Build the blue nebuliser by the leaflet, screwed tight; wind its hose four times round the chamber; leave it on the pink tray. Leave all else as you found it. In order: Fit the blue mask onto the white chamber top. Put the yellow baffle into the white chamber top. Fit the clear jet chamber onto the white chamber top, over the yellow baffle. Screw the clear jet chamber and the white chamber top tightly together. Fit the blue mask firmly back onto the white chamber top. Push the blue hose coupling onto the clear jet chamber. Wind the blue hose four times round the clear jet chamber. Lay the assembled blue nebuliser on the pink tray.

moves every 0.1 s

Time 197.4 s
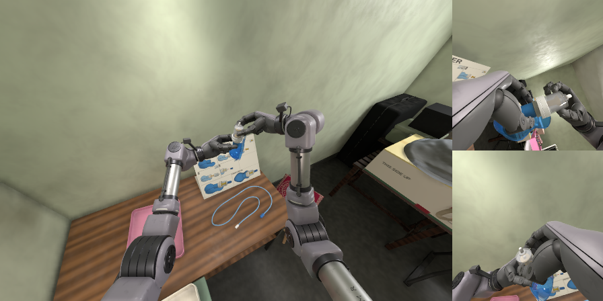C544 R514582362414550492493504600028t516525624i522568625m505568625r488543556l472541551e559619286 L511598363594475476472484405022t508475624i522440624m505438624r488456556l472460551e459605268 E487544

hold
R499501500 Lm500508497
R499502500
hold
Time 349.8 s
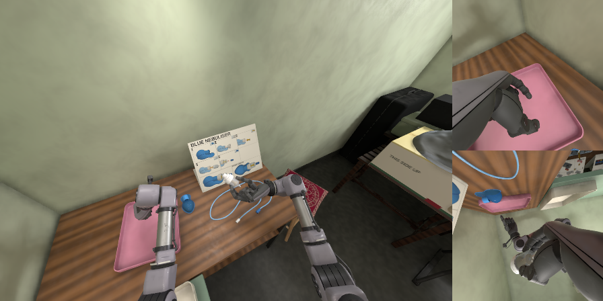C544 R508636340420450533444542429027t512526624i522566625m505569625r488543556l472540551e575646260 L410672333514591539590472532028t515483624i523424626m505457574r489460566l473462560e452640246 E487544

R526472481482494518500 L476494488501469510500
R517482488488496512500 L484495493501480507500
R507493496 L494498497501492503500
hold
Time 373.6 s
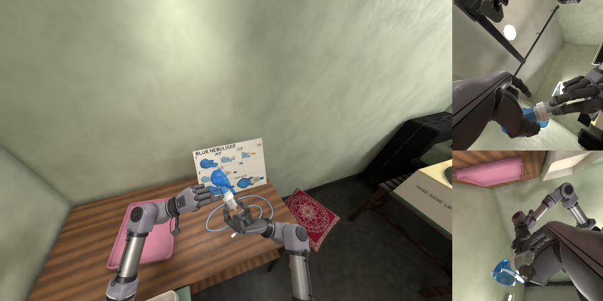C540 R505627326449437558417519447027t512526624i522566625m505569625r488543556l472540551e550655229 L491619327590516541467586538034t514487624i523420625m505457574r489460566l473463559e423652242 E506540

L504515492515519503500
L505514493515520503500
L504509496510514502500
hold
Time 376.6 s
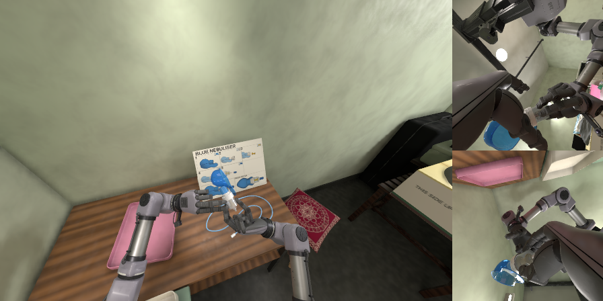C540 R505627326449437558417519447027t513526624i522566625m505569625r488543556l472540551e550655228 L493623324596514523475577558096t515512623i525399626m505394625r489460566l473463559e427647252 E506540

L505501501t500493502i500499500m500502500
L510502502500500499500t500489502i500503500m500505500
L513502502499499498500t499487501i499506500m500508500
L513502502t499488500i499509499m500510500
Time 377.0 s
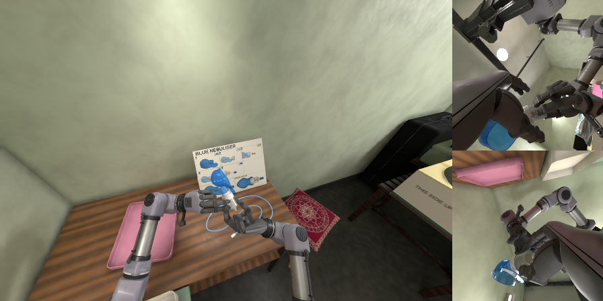C540 R505627326449437558417519447027t513526624i522566625m505569625r488543556l472540551e550655228 L497624325596512523476578557083t515500625i525404626m505401625r489460566l473463559e430647253 E506540

L513502502499499499500t500491499i499509499m500511500
L513502503499499499500t500491500i499509500m500511500
L513502503499499499500i499510500m500511500
L511502502499500499500t500494500i500505500m500510500
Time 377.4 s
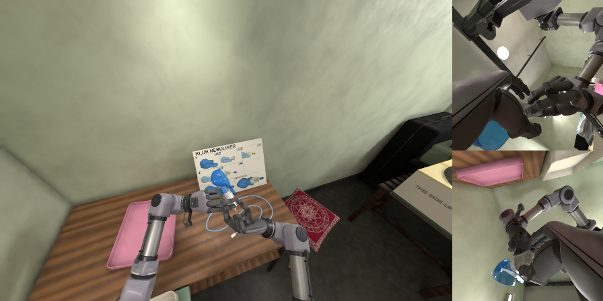C540 R505627326449437558417519447027t513526624i522566625m505569625r488543556l472540551e550655228 L502625326596511524477579556060t515490625i524416625m505415625r489460566l473463559e435648253 E506540

L507501501499500499500i500504500m500505500
Lt500497500i500502500
Lt501483498i499510499m500508498r500500499l500500498
Lt500499500i500501500m500501500r500500501l500500501
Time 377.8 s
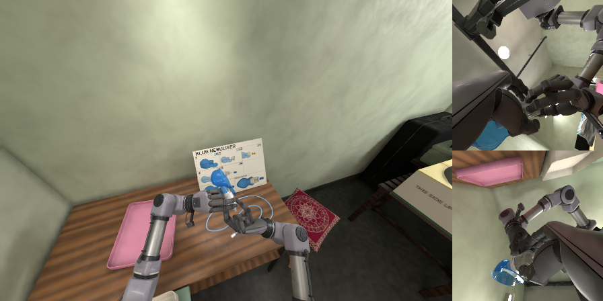C540 R505627326449437558417519447027t513526624i522566625m505569625r488543556l472540551e550655228 L503625326596511524477580556042t516479624i523423625m505422624r489460565l473463558e437648253 E506540

Lt500489498i500507499m500507499r500500499l500500499
Lt502476494i499514498m500514497r500500497l500499498
Lt504460485i498523495m500522493r500500497l500500497
Lt504463484i499519495m500518494r500500497l500500498
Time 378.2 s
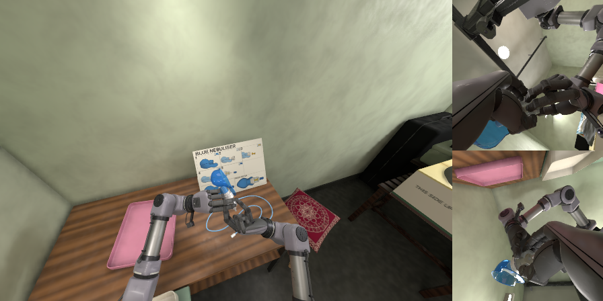C540 R505627325449437558417519447027t513526624i522566625m505569625r488543556l472540551e550655228 L503625326596511524477580556029t515473623i523429624m505430623r489460563l473462557e437648253 E506540

Lt505461482i498522493m500519493r500500497l500500498
Lt505461482l500500498
Li498522494m500519493r500500497l500500498
Li498521494r500499497l500499498
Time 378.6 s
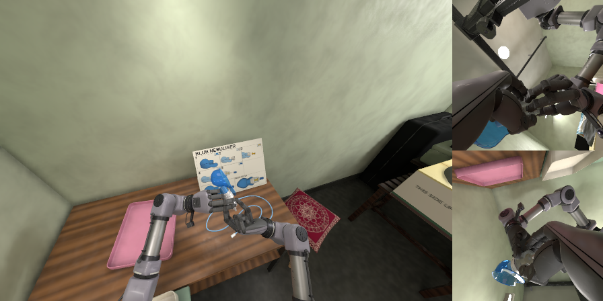C540 R505627326449437558417519447027t513526624i522566625m505569625r488543556l472540551e550655228 L503625326596511524477580556028t514474623i523430625m505431624r489460559l473462554e437648253 E506540

hold
Lt506460481r500499498l500499498
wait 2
Rt506533488i499483495m500482492 Lr500499499l500499499
Rt502512498i500494499m500493498
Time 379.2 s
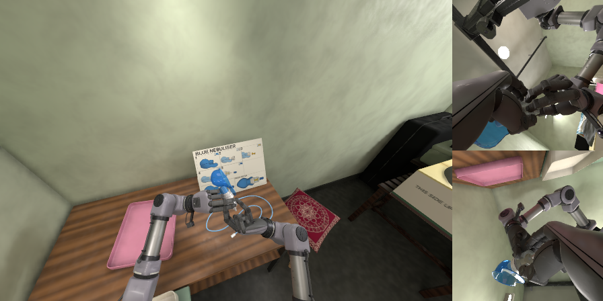C540 R505627326449437558417519447027t513525624i522566625m505569625r488543556l472540551e550655228 L503625326596511524477580556028t514474623i523430625m505431624r488458556l472460552e437648253 E506540

Rt500499500i500501500m500500501
Rm500501500
Ri500501500
Rt500500499i500501500m500501500
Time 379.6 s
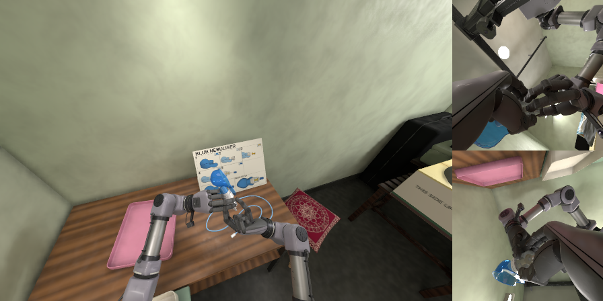C540 R505627326449437558417519447032t512523624i522568625m505571625r488543556l472540551e550655228 L503625326596511524477580556028t514474623i523430625m505431624r488457556l472460551e437648253 E506540

Rt501498500i500503500m500503500
Rt501494500i501507500m500507500r500499503l500499502
Rt502492500i501509500m500510499r500499505l501498505
Rt502495500i501506500m500506500r500499505l501498505 L500500500
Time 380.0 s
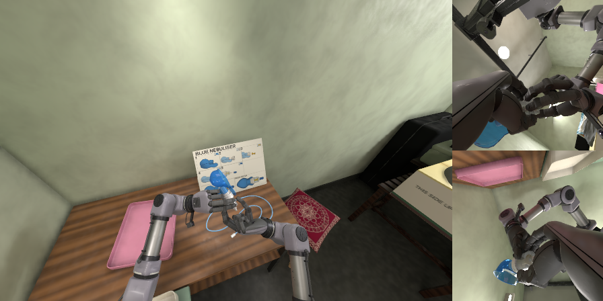C540 R505627326449437558417519447046t514516624i523576625m505579625r488542560l473538554e550655228 L503625326596511524477580556028t514473623i523430625m505430624r488457556l472460551e437648253 E506540

Rm500501500r500499505l500499505
Rr500499504l500500504
R502501498t500501501m500498500r500499504
R509510490 Lt507460481
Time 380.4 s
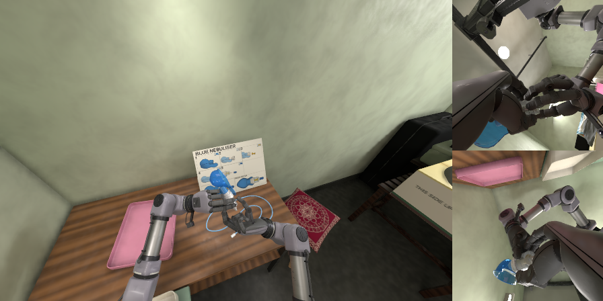C540 R505628325449437558417519447047t515516624i523577625m505578625r489541565l473538559e550655228 L503625326596511524477580556028t514473623i523430625m505430624r488457556l472460551e437648253 E506540

R517520481501500499500m500499500
R521525478502501498500
R519523481505502497500t500502500i500498500m500499500 L501500501500499500500
R514519490511505494500t500505500i500495500m500495500 L505497511501494501500
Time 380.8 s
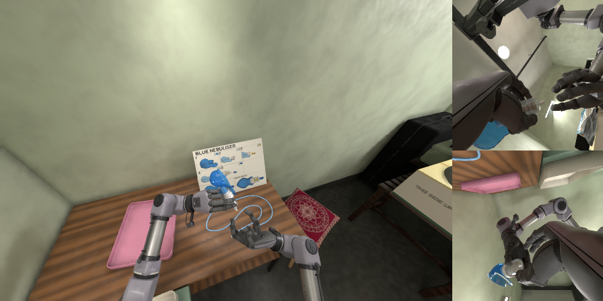C540 R513637317448436556417524450044t515517625i523576625m505577625r489540566l473538559e557658220 L503625326596511525476580555028t515473623i523430625m505431624r488457556l472460551e437648253 E506540

R508516499517507491500 L511494521502490502500
R504513506522509487500t500505500i500495500m500495500 L514491527502487503500
R502511511525510485500t500501500i500499500m500498500 L514491528501486503500
R501509512527510483500t501512498i500494499m500495499r500500499 L513492526501486503500
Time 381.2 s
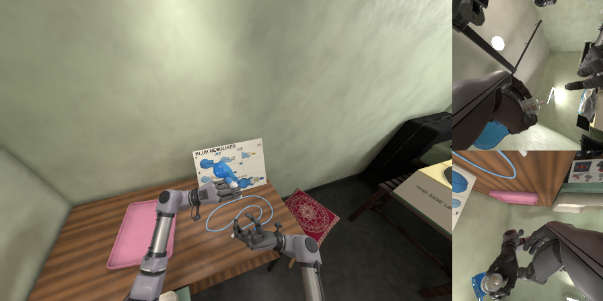C540 R514642319441430541419552473034t515522625i523571625m505572625r489540566l473538559e559657221 L509622338590514542464578552028t515473623i523430625m505431624r488457556l472460551e442647255 E506540

R500510512528509482500t500502500i500498500m500499500r500499500 L513493526502486503500
R500510511528508482500t501507498i500497499m500497499 L514492527502486503500
R500510511528507482500t500497501i500501501m500500501r500500501 L514492527502485503500
R500510510528505482500i500501500 L514492527502485503500
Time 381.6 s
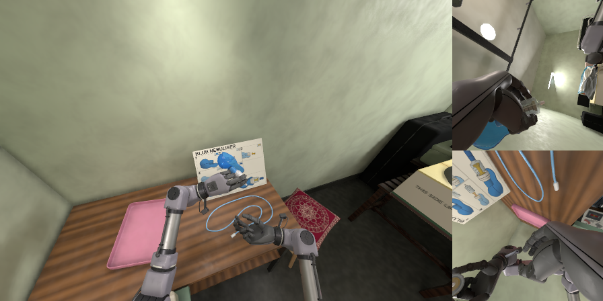C540 R514647323427435521434575507027t515527624i522569625m505569625r489540566l473538559e558656226 L514619349579516559451575545028t515473623i523430625m505431624r488457556l472460551e449645257 E506540

R501510509528504482500 L514493526501486503500
R501511509529503481500 L515492528501486503500
R501511508529502481500 L514493526501487503500
R502512507528500480500 L509495516501491502500
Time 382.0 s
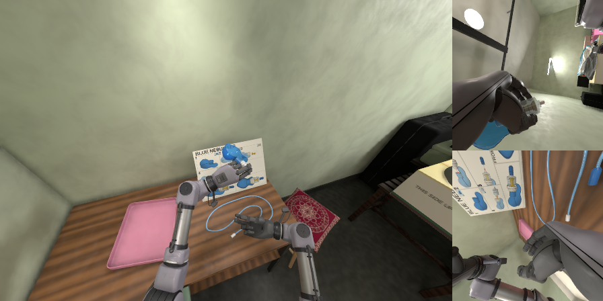C540 R514652325412452499456580542030t515525625i522569625m505570626r489540566l473538559e557654231 L519616360567518572441572537028t516473623i523430625m505431624r488457556l472460551e457641259 E506540

R503513507528499480500
R503513508528498480500
R503513507527497480500
R505513507527495479500
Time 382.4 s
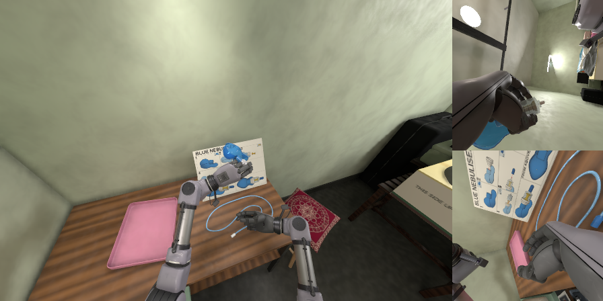C540 R515659328403483483476567570030t515525625i522569625m505569626r489540566l473538559e556651235 L520616361565518574440572536028t516473623i523430625m505431624r488457556l472460551e459641259 E506540

R507513507526494479500
R508513507526493479500
R508514507525492479500
R510514507525490478500
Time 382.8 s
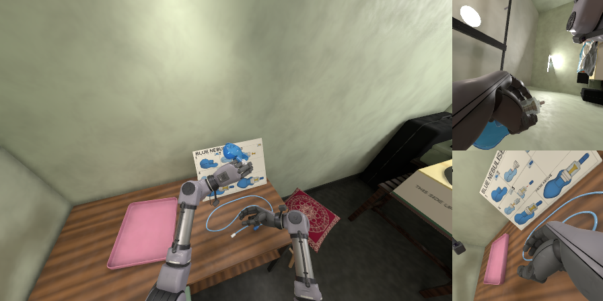C540 R519666330406520473484544588030t515525625i522569625m505570626r489540566l473538559e555649239 L520616361565518574440572536028t516473623i523430625m505431624r488457556l472460551e459641259 E506540

R512513508525489478500
R513513508524488478500
R514512507523487478500
R515511507522486477500
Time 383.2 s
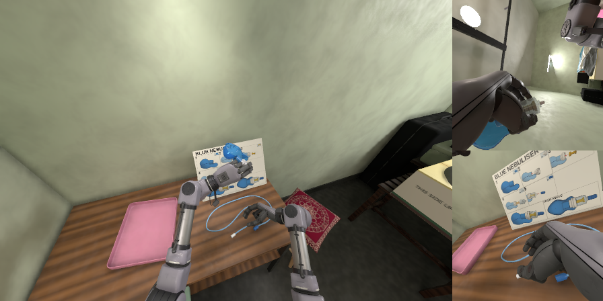C540 R525672333423557471477518596030t515525625i522569625m505569626r489540566l473538559e553646243 L520616361565518574440572536028t516473623i523430625m505431624r488457556l472460551e459641259 E506540

R517510508522485477500
R519509509520484477500
R520508509519484477500
R521506509518483476500
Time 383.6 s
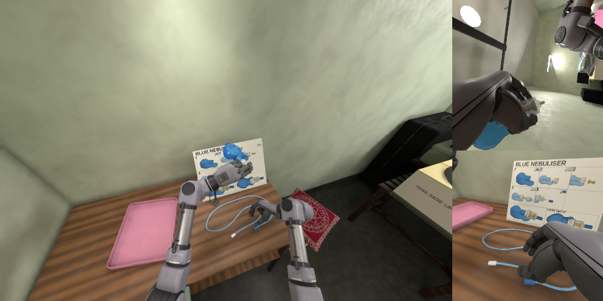C540 R534677337453585477459502591030t515525625i522569625m505569626r489540566l473538559e552644247 L520616361565518574440572536028t516473623i523430625m505431624r488457556l472460551e459641259 E506540

R522505509517482476500
R523503510517480476500
R522502509515481478500
R515500506510488485500
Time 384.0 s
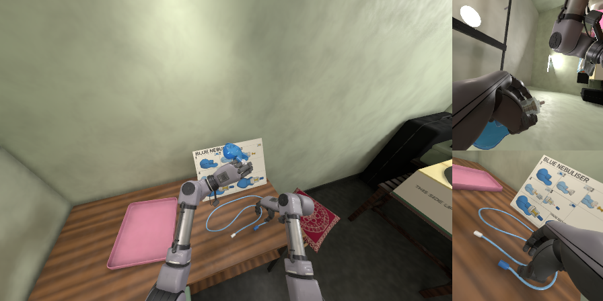C540 R544679341487599490437499578030t515525625i522569625m505569626r489540566l473538559e551641251 L520616361565518574440572536028t516473623i523430625m505431624r488457556l472460551e459641259 E506540

hold
R500501500500499499500
hold
R500500500
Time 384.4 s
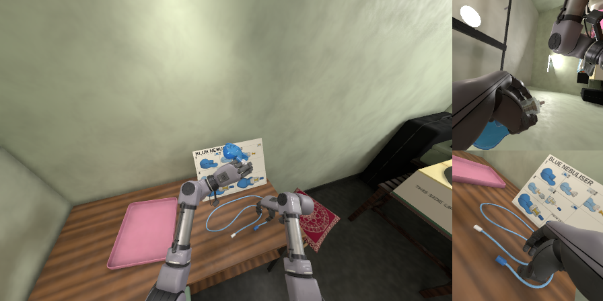C540 R545679341490599491435500576030t515525625i522569625m505570626r489540566l473538559e551640251 L520616361565518574440572536028t516473623i523430625m505431624r488457556l472460551e459641259 E506540

R499501499t500502500m500498500
R494510494500503500500t500503499m500499499
R488519489500505500500t500509498i500497500m500496499r500500499
R485524487500505500500t500501500i500500501m500499500
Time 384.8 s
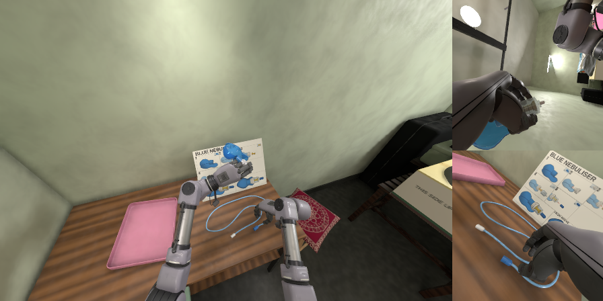C540 R542684338489599491439500579022t515530624i522568625m505567625r489540566l473538559e548643248 L519616361565518574440572536028t516473623i523430625m505431624r488457556l472460551e459641259 E506540

R486523489500505500500t500499500i500501500
R490521492500504500500t500496501i500499500
R493518494r500500501 Lt505461481i498522493m500518493
R496516496
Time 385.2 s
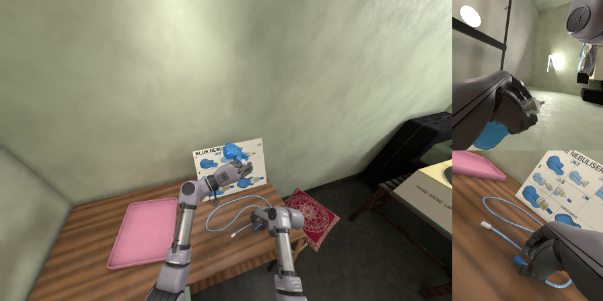C540 R538692335489599492442500582025t515527625i522567625m505567625r489540566l473538559e544647243 L520616361565518574440572536028t515473623i523430625m505431624r488457556l472460551e459641259 E506540

R498514498
R499509499
R500504499500501500500
hold
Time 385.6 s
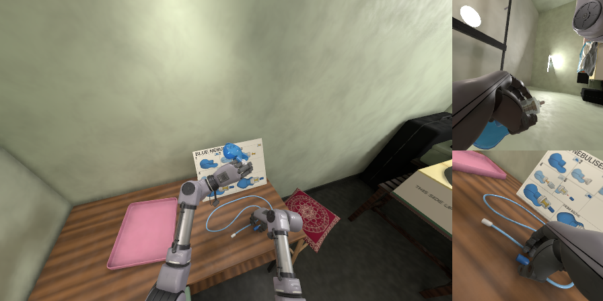C540 R537695335488599493443499582025t515527625i522567625m505566624r489540566l473538559e543647242 L520616361565518574440572536028t515473623i523429625m505431624r488457556l472460551e459641259 E506540

Rt500503500i500499500m500500501
Rt500506500i500495500m500497501
hold
R501503498t500506500i500495500m500496501
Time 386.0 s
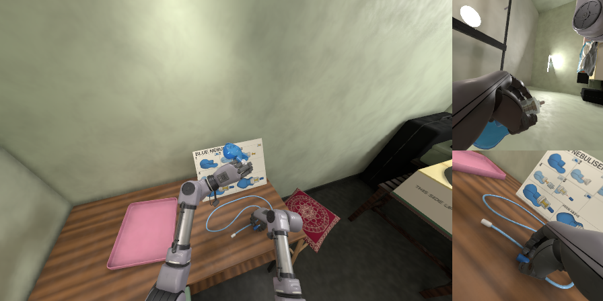C540 R537694335488599493443499582017t515532625i522563625m505564625r489540566l473538559e543647241 L520616361565518574440572536028t515473623i523429625m505431624r488457556l472460551e459641259 E506540

Rt500505500i500495500m500495500
Rt500505500i500495500m500495500
Rt500501500m500500499
Rt502518494i499491497m500490496r500500498l500500499
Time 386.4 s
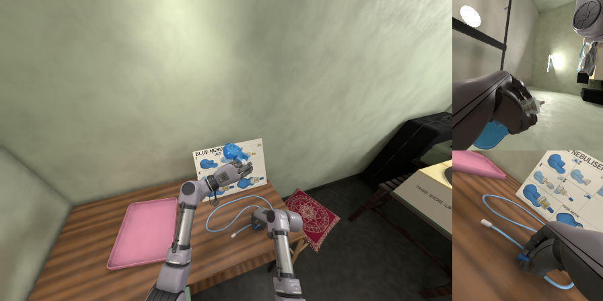C540 R537694335488599493443499582012t515535625i522560626m505564625r489540566l473538559e543647241 L520616361565518574440572536028t515473623i523429625m505431624r488457556l472460551e459641259 E506540

Rt504534484i499482493m500482492r500500497l500500497
Rt507544474i498476489m500476489r500500497
Rr500500497
Rt506538478i498477490m500481491r500500497l500500498
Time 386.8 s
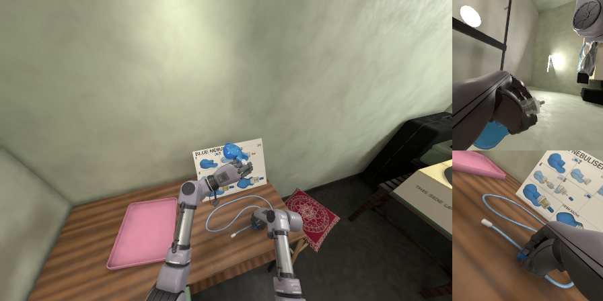C540 R537694335488599493443499582005t515539624i522560626m505559625r489540562l473538556e543647241 L520616361565518574440572536028t515473623i523429625m505431624r488457556l472460551e459641259 E506540

Rt505534482i498480491m500483492r500500497l500500498
Rt504530486i499482493m500485494r500500497l500500498
Rt503525489i499484494m500488495r500501498l500501498
R500503498t502520492i499487495m500490496
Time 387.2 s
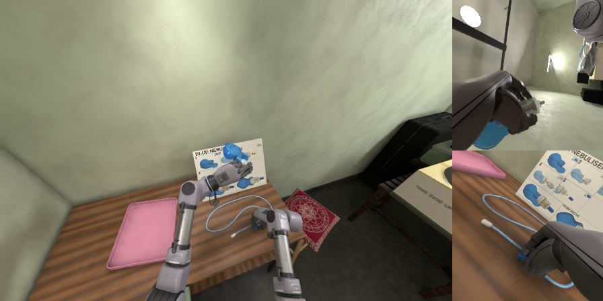C540 R537694335488599493443499582006t515538624i522560626m505560625r488541559l473538553e543647241 L520616361565518574440572536028t515473623i523429625m505431624r488457556l472460551e459641259 E506540

R500500499t502515495i499490497m500493497l500501500
R501497499500500500500t501510497i499493498m500495498r500500501l500500501
R503497496t501508498i500494499m500496499r500500502l500500502
R506498492r500500503l500499502
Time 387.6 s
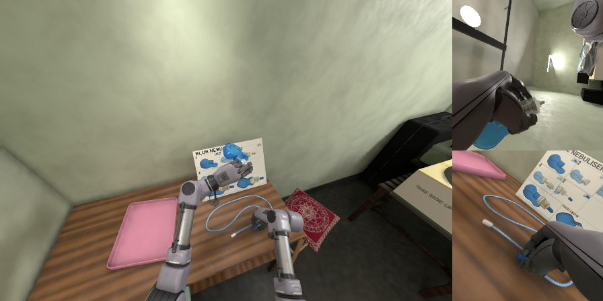C540 R538693334489599493443499582008t514536625i521559626m505560625r488541560l473539555e543648241 L520616361565518574440572536028t515473623i523429625m505431624r488457556l472460551e459641259 E506540

R507501490
R506503491l500500501
Rt501505498i500497498m500499499r500499501l500500502
R501501499t501498499i500503499m500503500r500499503l500500503
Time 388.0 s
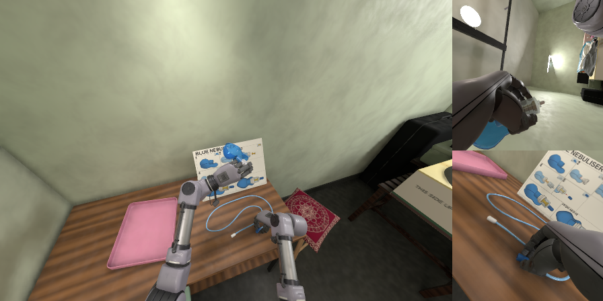C540 R540694331489599493443499582009t514536625i522559626m505560625r489541562l473538557e545650238 L520616361565518574440572536028t515473623i523429625m505431624r488457556l472460551e459641259 E506540

Rt501493499i501506499m500505500r500499504l500499503 Lt504461482
Rt501492500i501506500m500505500
Rt500494500
hold
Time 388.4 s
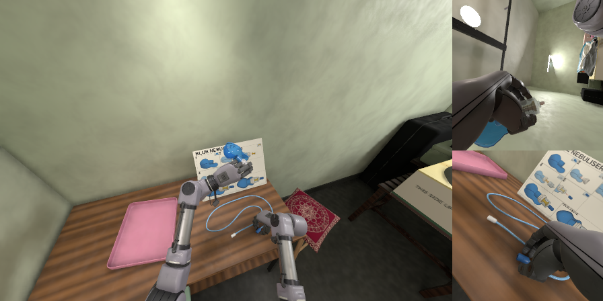C540 R540694331489599493443500582022t515528624i522566625m505565625r489540566l473537559e545650238 L520616361565518574440572536028t514473623i523430625m505430624r488457556l472460551e459641259 E506540

hold
R500500500501500500500
R499501500507500500500
R498502499512500500500
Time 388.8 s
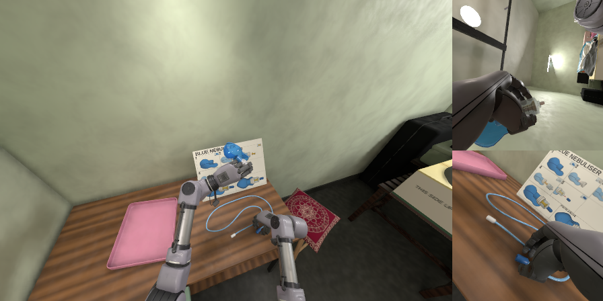C540 R540694332489599499443495582023t515528624i522566626m505566625r489540566l473537559e544650237 L520616361565518574440572536028t514473623i523430625m505430624r488457556l472460551e459641259 E506540

R498504498509500500500
R500503499
hold
hold
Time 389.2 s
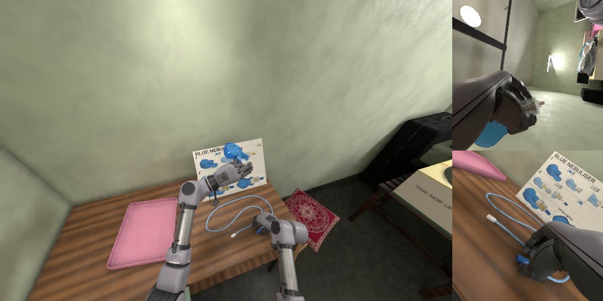C540 R540695332489599504443490582023t516528624i522566626m505566625r489540566l473537559e544652233 L520616361565518574440572536028t514473623i523430625m505430624r488457556l472460551e459641259 E506540

Rt499501500i500498500m500498500
Rt499504500i499494500m500495500
R500503500
Rt500504500i499494500m500495500
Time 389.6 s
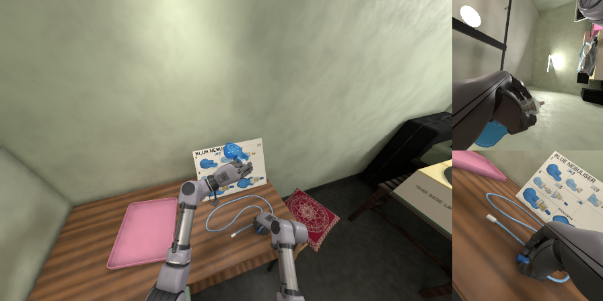C540 R540695332489599504443490582016t515530624i522560626m505561625r489540566l473537559e544652233 L520616361565518574440572536028t514473623i523430625m505430624r488457556l472460551e459641259 E506540

Rt500504500i499494500m500495500 Lt507461482
Ri499494500m500495500
Rt499502500m500495500
Ri500497499m500499500
